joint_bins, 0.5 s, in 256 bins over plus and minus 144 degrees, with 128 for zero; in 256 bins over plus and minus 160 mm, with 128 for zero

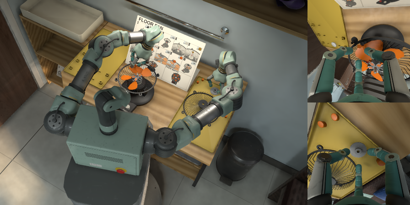R joints 95 48 -110 59 -106 93 -99, 585 -457 830, 0 0 -100, -17 -99 0, 50, tips 0 -33 147, 29 16 146, -28 16 147. L joints 111 -10 -123 54 -101 116 -64, 557 14 945, -5 39 -92, 18 -90 -39, 34, tips 0 24 147, 22 -12 147, -22 -13 147. Torso joints 286. Base. Camera -461 -213 2167, 54 6 -84, 18 -98 5

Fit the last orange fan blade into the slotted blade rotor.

128 128 128 128 128 128 128 90 128 128 128 128 128 128 128 128 128 127 126 127 124 128 130 125 61 128 128 128 128 128 128 128 128 128 128 128 128 128
